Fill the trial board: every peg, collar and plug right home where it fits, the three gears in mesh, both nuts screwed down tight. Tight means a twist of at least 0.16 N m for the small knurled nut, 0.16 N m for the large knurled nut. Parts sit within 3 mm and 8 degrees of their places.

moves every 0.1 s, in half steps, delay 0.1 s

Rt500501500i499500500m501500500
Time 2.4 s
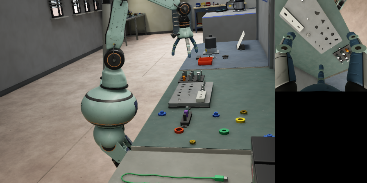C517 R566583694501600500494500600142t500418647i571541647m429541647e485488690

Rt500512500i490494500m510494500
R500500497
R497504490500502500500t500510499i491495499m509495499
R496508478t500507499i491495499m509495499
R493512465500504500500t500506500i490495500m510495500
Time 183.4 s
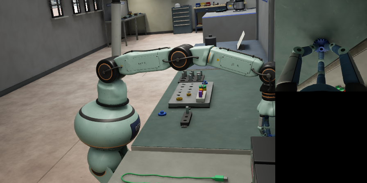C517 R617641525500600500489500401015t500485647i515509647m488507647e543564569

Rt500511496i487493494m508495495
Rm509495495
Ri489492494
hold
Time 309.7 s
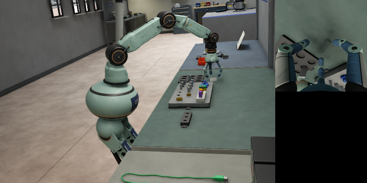C517 R617637761500600500499500400072t500456647i538522646m462522647e543536736

R500504500
R500508500
R500516500
R498522501
R498522501
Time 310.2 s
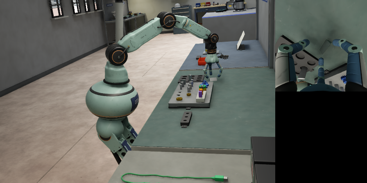C517 R617640761500600500499500400072t500456647i538522646m462522647e544538737

R500518500t500506500i495497500m505497500
R502512499t500502500i498499500m502499500
R500506500t500506499i492496499m508495499
Rt500505500i496498500m504497500
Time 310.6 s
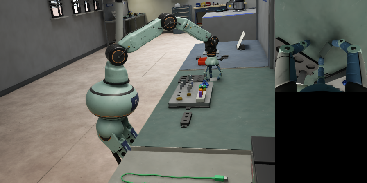C517 R617643761500600500499500400064t500460646i534520646m466520646e544539737

Ri496498500m504498500
Rt500504500i501500500m500501500
Ri497498499m504498499
Rt500506498i490494497m510494497
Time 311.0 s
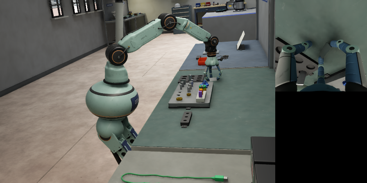C517 R617643761500600500499500400057t500465646i533519646m468518646e544539737

Rt500511497i484491495m516491495
Rt500510497i483492495m517492495
Rm516494495
Rt500493503i498503501m501503501
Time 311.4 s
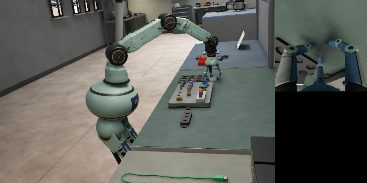C517 R617643761500600500499500400044t500475643i531512645m470512645e544539737

Ri498504502
Ri497504502m501505502
R500498500i496504501m504504501
R499490498t500499500i495503500m505504500
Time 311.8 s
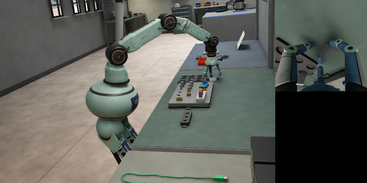C517 R617643761500600500499500400053t500468647i531517648m468517648e544539737

R499476498i495502499
R498464497500496500500m506501499
R491466492500490500500i494499498
R482474483500482500500m507499498
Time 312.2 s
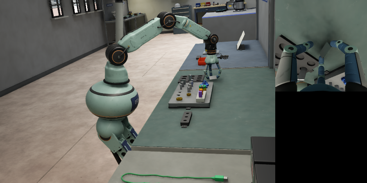C517 R616637760500600500502500400055t500467647i531519648m469519648e542535736

R473482475500474500500i493498498m507498498
R469486469500468500500i493497498
R465490467500466500500i492497498m507497498
R465490467500464500500m508497498
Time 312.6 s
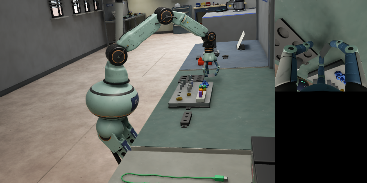C517 R610634755500600500521500402054t500467647i531518647m469519647e538526732

R466488468498464501500i491497498
R466488468498466501500m509498497
R467490470501468502500i491497497m509498497
R470492470501468502500i490498497m510498497
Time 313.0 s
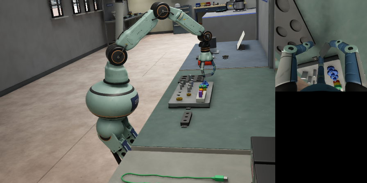C517 R603632748500600500546499411053t500467647i531517647m469517647e533519728

R470494470500468500500m510498498
R468494471500466500500i489498497
R469496473500466500500
R472500473498466501500m511498498
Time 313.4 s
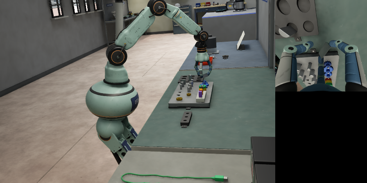C517 R596630742500600500567500426052t500467647i531516646m469517647e529513725

R473500475498466501500i488499498
R472500473501466502500m512497497
R472500473501464502500
R472500473500466500500i487499497m513497497
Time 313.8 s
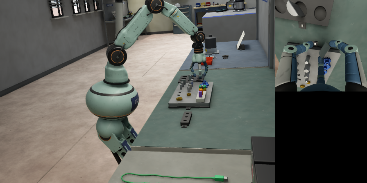C517 R590630736500600500584500446052t500467647i530516647m469517647e526510722

R475500477500468500500
R476502478500472500500m514498497
R482510483500478500500
R489516489500484500500i486499497
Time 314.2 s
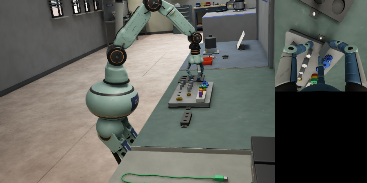C517 R584631730501600500595499468052t500467647i530517647m469516647e523507720

R494516495m515498496
R499508498i486498496
R500502500i485498496
Rm516498496
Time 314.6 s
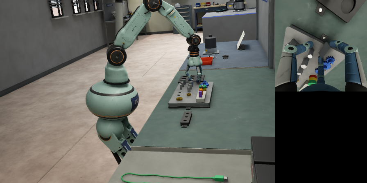C517 R583634730500600500596500471052t500467647i530517647m469516647e524508719

hold
R500500500i484498496
Rm517499496
Ri484498495
hold
R501504502i483497495m518498495
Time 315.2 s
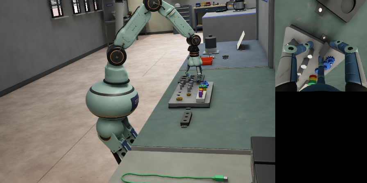C517 R583634730500600500596500471052t500467647i530517647m470517647e524508720

R501506502
R504508502
R504510502i482497495m519498495
R501508502
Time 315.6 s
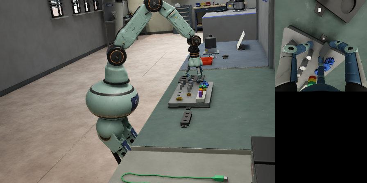C517 R584635730500600500596500471052t500467647i530517647m470517647e525509720

R498504501m519497495
hold
Ri481497495m520497495
R500502500m520497494
Ri481497494
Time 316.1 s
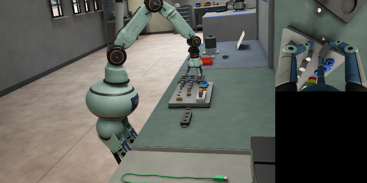C517 R584636730500600500596500471052t500467647i530517647m470517647e525509720

Ri480497494
Rt500497500i482498495m518498495
Rt500491500i488502496m512502496
Ri490502496m511503496
Ri490503496m510503496
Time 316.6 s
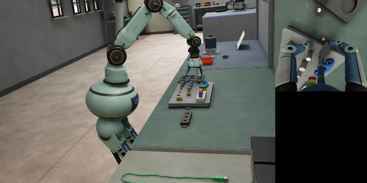C517 R584636730500600500596500471057t500462647i531518647m470518646e525509720

Ri491502497m509502497
Ri492501498m507501498
Ri493500498m506500498
Ri494499498m505500499
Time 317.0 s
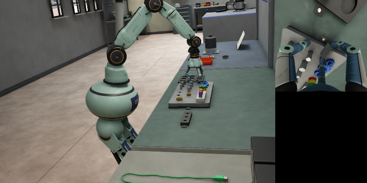C517 R584636730500600500596500471062t500458647i531522646m469522645e525510720

Ri495499499m505500499
R500498500i496499499m504499500
Ri497499500m503499500
Ri498499500m502499500
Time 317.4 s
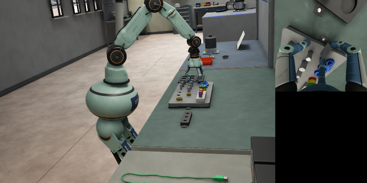C517 R584636730500600500596500471063t500458647i531522645m469522646e525509720

Ri499499500m501499500
Rt500499500i500499500m499499500
R497500500t500497500i503500501m497500501
R493500500i504501501m496501501
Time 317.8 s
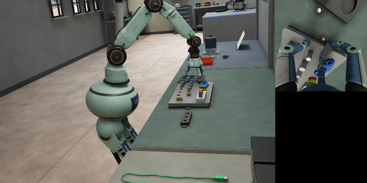C517 R584636730500600500596500471063t500458647i532521646m467521646e525509720

R492500503i505501501m495501501
Ri504501500m496501500
R500500500
hold
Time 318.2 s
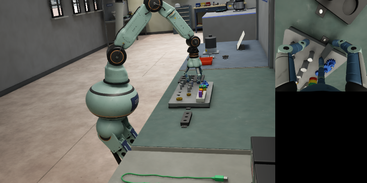C517 R583636731500600500596500471072t500456647i538522646m462522647e525509720

Ri501500500m499500500
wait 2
R500498500
R500494500
R500484500
R500472500t500502500i498499500m502499500
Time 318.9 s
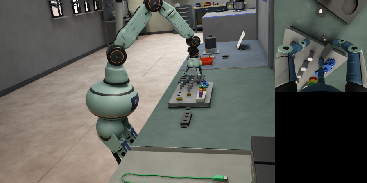C517 R583635731500600500596500471072t500456647i538522646m462522647e524508720

R500466500497504500500t500512500i490494500m510494500
R501466502494508499500i490494500m511494500
R504476505492516496500t500512500i490494500m511494500
R504490505487524493500t500511500i490494500m510494500
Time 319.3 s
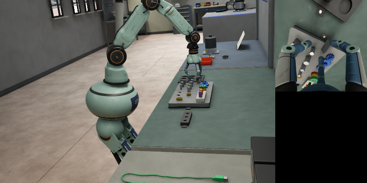C517 R583628731501600497594498467052t500466647i530517647m470517647e520505721

R504498505486528491500t500504499i496498499m504497499
R505500506487526493500t500502500i499500500m502499500
R505500506486528491500t500503499i497499499m503498499
R505502506483530491500t500508498i491495497m510495497
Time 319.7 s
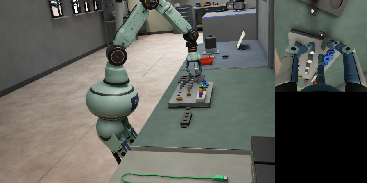C517 R584627732506599485584487447038t500473646i524514646m477513646e520505724

R505502506483530491500t500503500i497498500m502499500
R506500505484530492500t500503499i496498499m504497498
R506500505486530491500t500498502i503501502m497501502
R505502506483530491500t500498501i501501501m498501501
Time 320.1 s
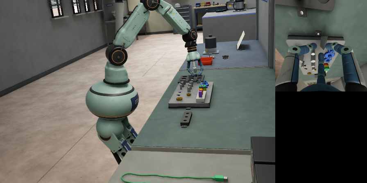C517 R585627733507596473571476434027t500478645i519511645m482510645e522507728

R505500506483530491500
R505500506483530491500
R505502506483532491500
R506502505486530491500
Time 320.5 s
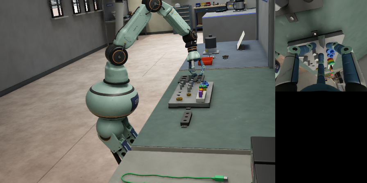C517 R586627734506591460552463423031t500476647i520512646m480511646e525511734

R508502507486530491500
R508502507483530491500
R505502506483530491500
R505500506484530492500
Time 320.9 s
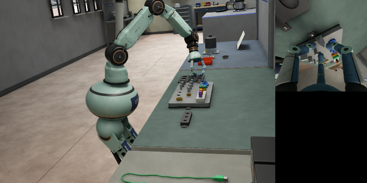C517 R588627735501585447527449418031t500476647i520512646m480512646e529517738

R506500505484530492500
R506502505483530491500
R508502507484528489500
R508502507486526491500
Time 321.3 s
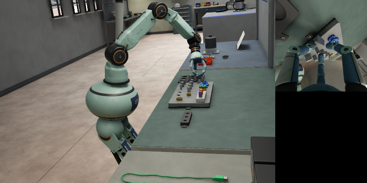C517 R589628735494579439508439421031t500476647i520512646m480512646e533524743

R506502505487528493500
R506502505484528492500
R504510502487524493500
R503520500491518494500
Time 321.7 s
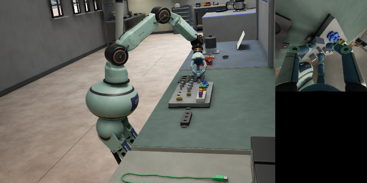C517 R590628737485573433488431428031t500476647i520512646m480512646e537532746

R502528496493512498500
R500534493
R499530496
R498518497
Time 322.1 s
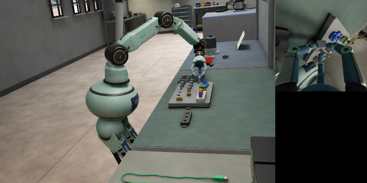C517 R590634735481570431482429432031t500476647i520512646m480512646e540538747

R499506498
hold
hold
R500502500
hold
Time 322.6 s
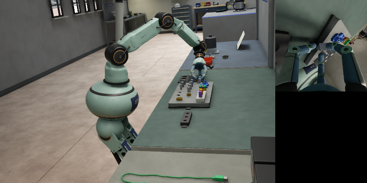C517 R590636735481570431482429432031t500476647i520512646m480512646e541538747

R498506497
R495508494
R494508489
R496504488
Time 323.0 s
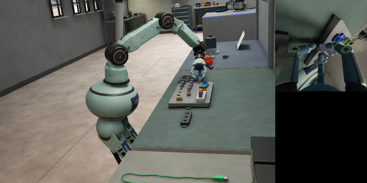C517 R589637734482570431482429432031t500476647i520512646m480512646e541538746

R495502486
R496498485
R499494488
R499490496
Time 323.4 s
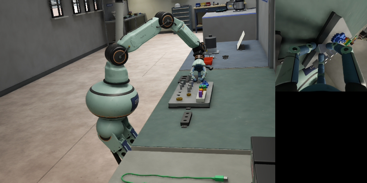C517 R588637731482570431482429432032t500476647i520512646m480512646e540536745

R499486498
R499484498
R499484496
R499484496
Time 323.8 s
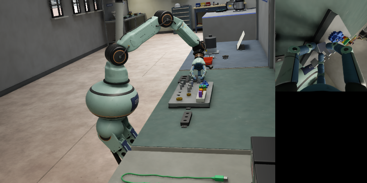C517 R588634731482570431482429432032t500476647i520512646m480512646e539534744

R499484496
R499486496
R499490496
hold
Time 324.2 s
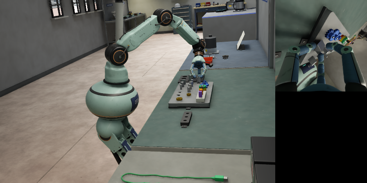C517 R588631730482570432482429432032t500476647i520512646m480512646e538532743

R500498500
hold
hold
hold
Rt500505500i497498500m504498500
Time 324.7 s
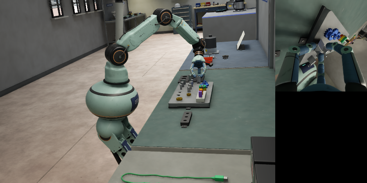C517 R588630730482570431482429432031t500476647i520512646m480512646e538532743

hold
Rt500505500i497498500m504498500
Rt500505500i497498500m504498500
Rt500505500i497498500m504498500
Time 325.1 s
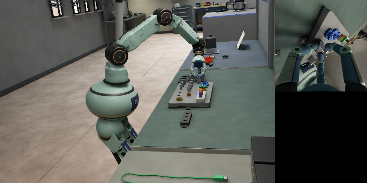C517 R588630730482570431482429432022t500482647i517510646m484509646e538532743

Rt500505500i497498500m504498500
Rt500505500i497498500m504498500
Rt500505500i497498500m504498500
Rt500505500i496498500m504498500
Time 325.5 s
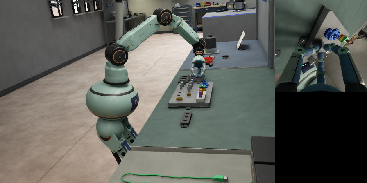C517 R588630730482570431482429432012t500488647i514508647m488507647e538532743

Rt500501500i500499500m501499500
Rt500505497i494496496m506496496
Rt500510494i488492493m512492492
Rt500514492i484491490m516491489
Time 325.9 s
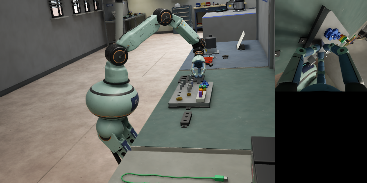C517 R588630730482570431482429432009t500489647i513507646m490506646e538532743

Rt500513493m515491491
hold
hold
hold
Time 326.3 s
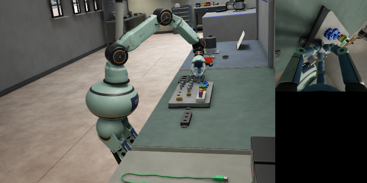C517 R588630730482570431482429432008t500489646i512507646m490506646e538532743

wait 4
R500496500
R500490503502500499500
R501482504504498499500
R500478503512496499500
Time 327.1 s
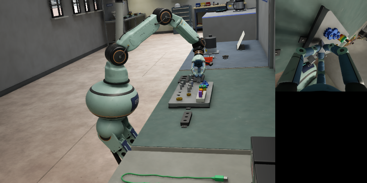C517 R588628730483572433482431430008t500489646i512507646m490506646e537530743

R500478500520496497500
R499482496525494496500
R498484494529494495500
R497486492529494495500
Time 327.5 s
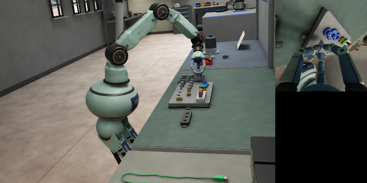C517 R588624730488584448484446417008t500489646i512507646m490506646e532520737

R500486493529494495500
R500486493529494495500
R498486494532494496500
R497486492532494496500
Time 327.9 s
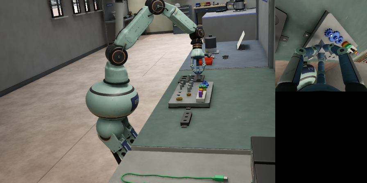C517 R587622729493593465486464408008t500489646i512507646m490506646e526511729

R498488491530492497500
R498488491532492496500
R497486492532494496500
R500486493529494495500
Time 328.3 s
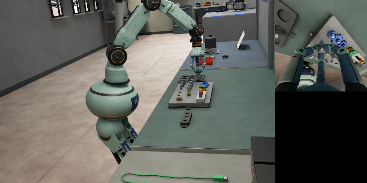C517 R587619728497599487491487401008t500489646i512507646m490506646e520505721

R501490494525494496500
R499494496516496498500
hold
R500500500503500500500
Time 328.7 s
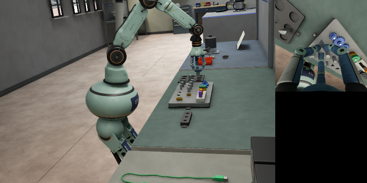C517 R587618727500600499494499400008t500489646i512507646m490506646e518503718

hold
hold
R497500500
R494498495
R484498482
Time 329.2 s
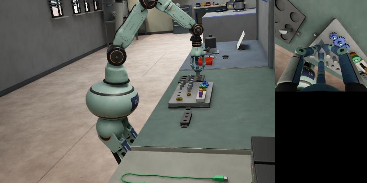C517 R587618727499600500494500400008t500489646i512507646m490506646e518503718

R471500469
R455498451499498498500
R443498438
R434496430500498500500
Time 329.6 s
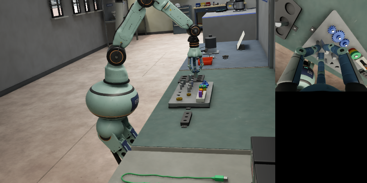C517 R579618719500600500494500400008t500489646i512507646m490506646e511498714

R431498427
R431498427
R430498428498498501500
R435502431
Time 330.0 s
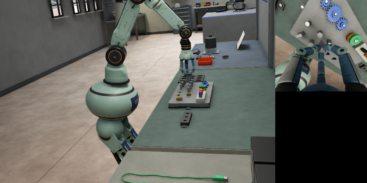C517 R564617703501600500495500400008t500489646i512507646m490506646e501493709

R440506435
R455518451
R467530467498498501500
R483536481
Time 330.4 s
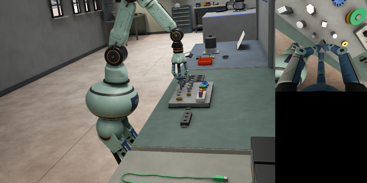C517 R551621690500600500497500400008t500489646i512507646m490506646e497492706

R493532490
R499520498500500500500
R498510501
R500504500
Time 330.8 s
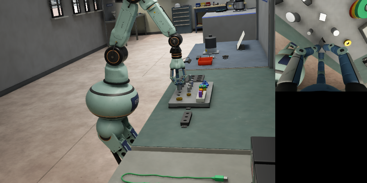C517 R551626689500600500497500400008t500489646i512507646m490506646e500494704

hold
hold
hold
R500500500
R500504497
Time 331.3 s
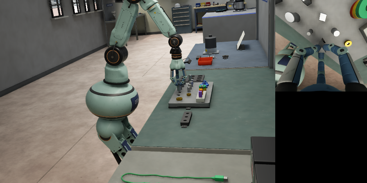C517 R551626689500600500497500400008t500489646i512507646m490506646e501494704

R502506496
R504506495
R502508496
R500510497
